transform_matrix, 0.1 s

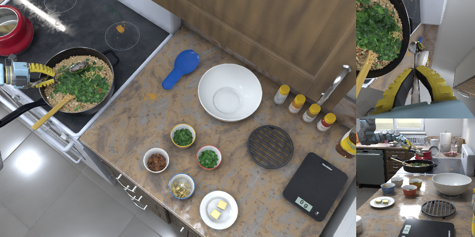R 14 353 214, 67 61 -42, -1 57 82, 3. Base. Camera 737 8 1375, -20 33 -92, 87 48 -1
matrix: -0.744 -0.010 0.668 0.014 0.543 0.574 0.613 0.353 -0.390 0.819 -0.421 0.214; gripper: 0.003
base: 0.000 0.000 0.000

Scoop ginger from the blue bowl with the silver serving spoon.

matrix: -0.701 0.270 0.661 0.011 0.709 0.366 0.603 0.351 -0.079 0.891 -0.447 0.214; gripper: 0.000
